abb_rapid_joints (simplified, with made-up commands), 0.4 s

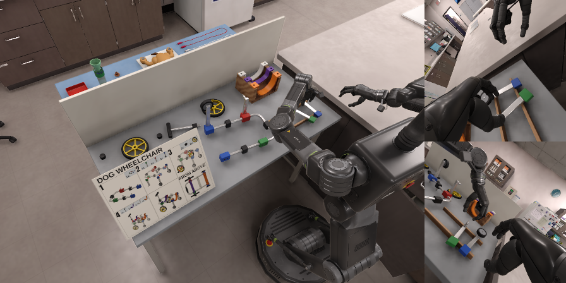R joints -40 76 23 125 57 -17 16, 406 -320 184, 43 20 -88, 80 37 47, 57, tips 15 11 124, 24 82 126, 6 82 125, -10 40 66, -21 39 60. L joints 68 -3 -68 59 72 -62 -21, 513 -156 139, 1 -1 -100, -27 96 -1, 42, tips 15 -18 124, 24 -75 125, 6 -75 125, -10 -41 66, -21 -39 60. Torso joints 390. Base. Camera -188 793 1179, 52 -28 -81, -44 -90 3
T_ROB_R: MoveAbsJ [-40.1,76.2,22.8,125.4,56.6,-17.2,15.9], v10, fine, tool0;
T_ROB_R: g_MoveTo 56.5;
T_ROB_R: Set_thumb [15.0,10.7,124.2];
T_ROB_R: Set_index [23.5,82.4,125.7];
T_ROB_R: Set_middle [6.4,82.2,125.5];
T_ROB_R: Set_ring [-10.1,40.3,66.1];
T_ROB_R: Set_little [-21.0,39.3,59.7];
T_ROB_L: MoveAbsJ [68.2,-3.1,-68.1,58.5,72.0,-61.5,-21.4], v10, fine, tool0;
T_ROB_L: g_MoveTo 42.0;
T_ROB_L: Set_thumb [14.7,-18.3,124.1];
T_ROB_L: Set_index [23.7,-75.2,125.1];
T_ROB_L: Set_middle [6.0,-75.5,125.1];
T_ROB_L: Set_ring [-9.7,-40.6,66.5];
T_ROB_L: Set_little [-21.1,-38.8,59.7];
Set_torso [389.9];
Set_base [0.0,0.0,0.0];

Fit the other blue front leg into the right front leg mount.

T_ROB_R: MoveAbsJ [-39.9,75.4,23.1,126.3,55.7,-18.3,16.2], v300, fine, tool0;
T_ROB_R: g_MoveTo 56.8;
T_ROB_R: Set_thumb [14.9,11.0,124.2];
T_ROB_R: Set_index [23.5,82.5,125.7];
T_ROB_R: Set_middle [6.3,81.7,124.7];
T_ROB_R: Set_ring [-10.1,40.3,65.6];
T_ROB_R: Set_little [-20.7,39.4,59.7];
T_ROB_L: MoveAbsJ [68.0,-2.3,-68.1,60.2,71.8,-61.7,-20.7], v300, fine, tool0;
T_ROB_L: g_MoveTo 41.7;
T_ROB_L: Set_thumb [15.1,-17.8,124.1];
T_ROB_L: Set_index [23.7,-75.3,125.5];
T_ROB_L: Set_middle [5.9,-75.5,125.0];
T_ROB_L: Set_ring [-9.8,-40.7,65.9];
T_ROB_L: Set_little [-20.8,-38.7,59.7];
Set_base [29.3,-31.9,-6.4];
